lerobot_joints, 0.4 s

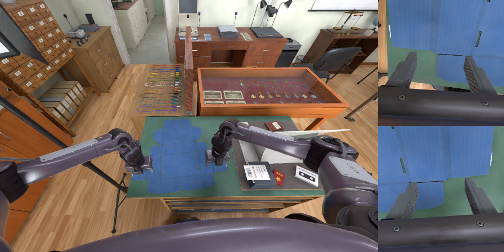R joints 50 43 -78 93 -73 -28 133, 420 -181 83, 0 3 -100, -2 -100 -2, 65. L joints 60 44 -90 94 -68 -22 135, 424 184 83, 0 -3 -100, 0 -100 3, 65. Torso joints 880. Base. Camera 132 -10 785, 62 -8 -78, -12 -99 0
{"right_j1.pos": 50.4, "right_j2.pos": 42.9, "right_j3.pos": -77.7, "right_j4.pos": 93.2, "right_j5.pos": -73.4, "right_j6.pos": -27.8, "right_j7.pos": 133.5, "right_grip.pos": 59, "left_j1.pos": 59.6, "left_j2.pos": 43.6, "left_j3.pos": -90.3, "left_j4.pos": 93.9, "left_j5.pos": -67.7, "left_j6.pos": -22.2, "left_j7.pos": 135.3, "left_grip.pos": 59, "t1.pos": 880.0, "forward.pos": 0.0, "left.pos": 0.0, "turn_left.pos": 0.0}

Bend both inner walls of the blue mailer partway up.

{"right_j1.pos": 46.0, "right_j2.pos": 52.3, "right_j3.pos": -75.2, "right_j4.pos": 92.7, "right_j5.pos": -63.6, "right_j6.pos": -18.6, "right_j7.pos": 120.3, "right_grip.pos": 45, "left_j1.pos": 56.1, "left_j2.pos": 52.8, "left_j3.pos": -88.7, "left_j4.pos": 92.6, "left_j5.pos": -58.7, "left_j6.pos": -13.6, "left_j7.pos": 122.5, "left_grip.pos": 46, "t1.pos": 880.0, "forward.pos": 0.1, "left.pos": -0.1, "turn_left.pos": 0.0}
